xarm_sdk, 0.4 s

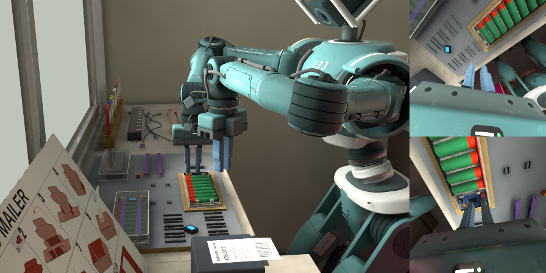R 414 -79 39, 2 0 -100, 100 0 2, 16. L 368 172 134, 0 0 -100, -78 -62 0, 13. Base. Camera 517 1170 485, -10 -96 -27, -99 11 0
right.set_servo_cartesian([413.7, -79.4, 38.9, 179.1, -0.1, 89.8])
right.set_gripper_position(122)
left.set_servo_cartesian([368.2, 172.3, 134.1, -179.9, -0.2, -51.6])
left.set_gripper_position(104)
base.move(0.0, 0.0, 0.0)

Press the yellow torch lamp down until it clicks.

right.set_servo_cartesian([413.3, -80.2, 28.5, 179.9, 0.1, 89.8])
right.set_gripper_position(127)
left.set_servo_cartesian([370.1, 172.4, 132.9, -180.0, -0.1, -51.6])
base.move(0.1, 0.1, 0.0)
